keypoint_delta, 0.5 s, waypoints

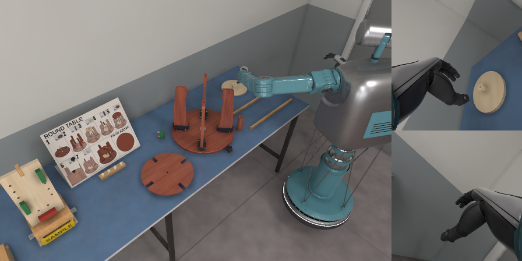R 960 1079 1801, -35 74 57, -32 -67 67, 84, tips 15 -3 124, 21 96 126, 4 96 125. L 300 1051 1579, -19 85 49, -29 43 -86, 51, tips 15 -14 125, 21 -80 125, 4 -80 125. Base. Camera 1216, 1 70 72, 100 -2 0

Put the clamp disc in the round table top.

R500500500t500500500i500501500 L507515509486499494489498503t500500500i500500500m500500500 B500500500
